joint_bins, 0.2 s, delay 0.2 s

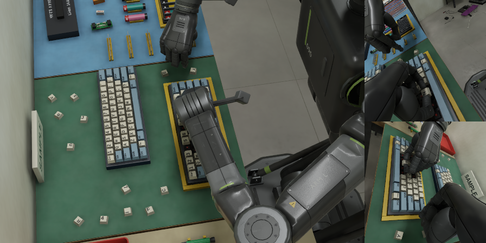R joints 103 70 -105 134 85 -47 6, 350 -165 74, 0 0 -100, 50 87 0, 0, tips 21 44 80, 17 48 124, 6 44 74, -10 41 66, -23 39 60. L joints 82 34 -88 116 96 -55 -10, 325 -9 40, -17 0 -99, 0 100 0, 5, tips 18 -32 107, 18 -60 108, 6 -43 72, -10 -40 64, -21 -40 58. Torso joints 260. Base. Camera 499 738 1115, -9 -57 -82, -99 17 -1

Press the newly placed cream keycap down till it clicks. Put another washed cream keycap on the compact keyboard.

128 128 128 128 128 128 128 0 128 128 128 128 128 128 128 128 128 128 128 128 128 128 128 126 128 127 127 126 129 127 9 128 128 128 128 128 128 128 128 128 128 128 128 128 128 128 128 128 128 128
